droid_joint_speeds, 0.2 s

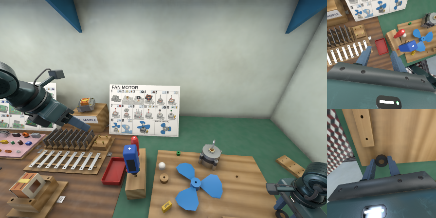R joints 78 81 -108 117 -107 65 -56, 330 -380 48, 0 -1 -100, 100 10 -1, 34. L joints 127 78 -115 121 96 -66 13, 446 288 312, 44 -25 -86, -50 -86 0, 56. Torso joints 436. Base. Camera 118 4 585, 84 4 -54, 5 -100 0

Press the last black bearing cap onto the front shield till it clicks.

[0.22, -0.02, 0.25, 0.12, 0.24, 0.42, 0.03, 0.77, 0.00, 0.00, 0.00, 0.00, 0.00, 0.00, 0.00, 0.49, 0.000, 0.000, 0.000, 0.00]
